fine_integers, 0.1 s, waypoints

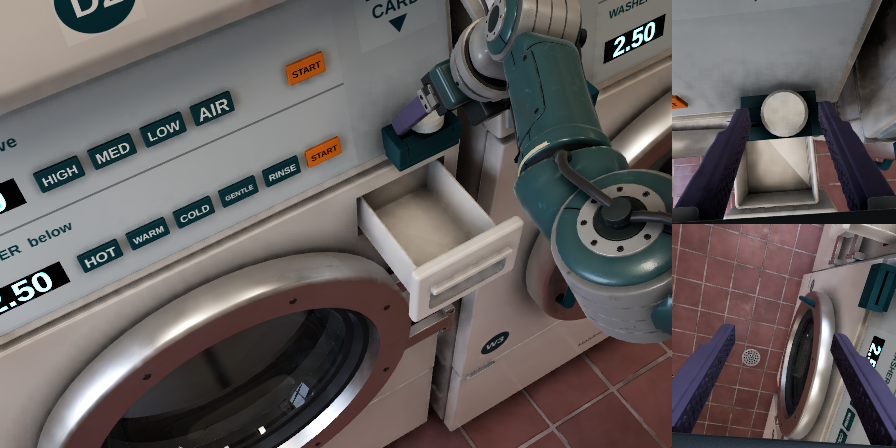R 343 -33 1106, 4 19 -98, 99 15 7, 80. L 553 192 947, 54 0 -84, 0 -100 0, 56. Camera 83 547 1537, 54 -27 -80, -50 -86 -5
34347,-3278,110614,-19722,-23145,-2623,8000,55296,19242,94663,30154,-53,8780,5600

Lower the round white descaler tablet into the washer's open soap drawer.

34345,-3282,110611,-19720,-23140,-2623,8000,55565,19238,94223,30168,-112,8784,5600
